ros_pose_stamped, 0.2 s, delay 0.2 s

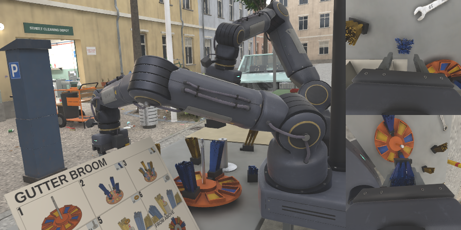R 330 10 331, 25 -9 -96, 93 -24 27, 44. L 588 260 153, 0 0 -100, -12 -99 0, 58. Base. Camera -47 905 473, 52 -84 -18, -85 -52 -6
right_pose: {position: {x: 0.3300, y: 0.0098, z: 0.3310}, orientation: {x: 0.784, y: 0.606, z: 0.071, w: 0.114}}
right_gripper: {position: 0.0440}
left_pose: {position: {x: 0.5884, y: 0.2600, z: 0.1530}, orientation: {x: 0.998, y: -0.060, z: -0.002, w: 0.001}}
left_gripper: {position: 0.0585}
base: {forward: 0.0000, left: 0.0000, turn_left: 0.000}

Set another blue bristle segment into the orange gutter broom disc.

right_pose: {position: {x: 0.2727, y: 0.0511, z: 0.2507}, orientation: {x: 0.721, y: 0.682, z: 0.080, w: 0.089}}
right_gripper: {position: 0.0256}
left_pose: {position: {x: 0.5882, y: 0.2603, z: 0.1502}, orientation: {x: 0.998, y: -0.060, z: -0.001, w: 0.000}}
base: {forward: 0.0000, left: 0.0002, turn_left: 0.000}
